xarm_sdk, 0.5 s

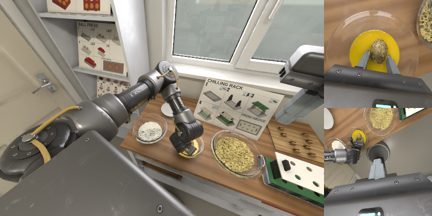R 377 -82 470, 0 0 -100, 0 -100 0, 0. L 437 80 34, 46 -12 -88, -26 -97 0, 43. Base. Head 34 46. Camera 117 46 642, 58 39 -72, 57 -82 0
right.set_servo_cartesian([376.8, -82.3, 470.5, -180.0, 0.1, -0.2])
right.set_gripper_position(0)
left.set_servo_cartesian([436.8, 80.4, 34.2, -179.9, -28.6, -15.2])
left.set_gripper_position(332)
base.move(0.0, 0.0, 0.0)
head.move(34.4, 45.7)

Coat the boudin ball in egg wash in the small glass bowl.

right.set_servo_cartesian([376.7, -83.0, 470.4, -179.9, 0.1, -0.2])
right.set_gripper_position(3)
left.set_servo_cartesian([436.9, 79.2, 35.2, -180.2, -36.0, -15.0])
left.set_gripper_position(331)
head.move(34.3, 45.6)
